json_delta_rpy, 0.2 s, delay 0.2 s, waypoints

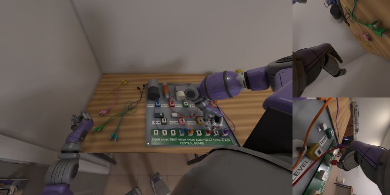R 117 -435 910, -64 35 -69, -53 -85 6, 0, tips 15 40 124, 16 56 125, 6 43 73, -10 40 65. L 457 137 1000, 98 21 4, -21 98 -5, 12, tips 15 -27 124, 15 -66 125, 6 -43 74, -10 -40 66. Base. Head -28 50. Camera 97 -36 1410, 57 -30 -77, -47 -88 0

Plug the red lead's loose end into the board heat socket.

{"right": {"position": {"x": 3.6, "y": 2.6, "z": -16.0}, "thumb": {"thumb_x": 0.6, "thumb_y": 6.7, "thumb_z": -2.3}, "index": {"index_x": 1.5, "index_y": -7.5, "index_z": -2.5}, "middle": {"middle_x": 0.0, "middle_y": 0.0, "middle_z": -5.3}, "ring": {"ring_x": 0.2, "ring_y": 0.0, "ring_z": -4.4}}, "left": {"position": {"x": 0.9, "y": -0.1, "z": 0.2}, "thumb": {"thumb_x": 0.0, "thumb_y": 0.1, "thumb_z": 0.0}, "index": {"index_x": -0.1, "index_y": 0.4, "index_z": 0.6}, "middle": {"middle_x": -0.2, "middle_y": 0.9, "middle_z": -0.7}, "ring": {"ring_x": 0.0, "ring_y": 0.0, "ring_z": 0.1}}, "base": {"forward": 0.0, "left": 0.1, "turn_left": 0.0}}
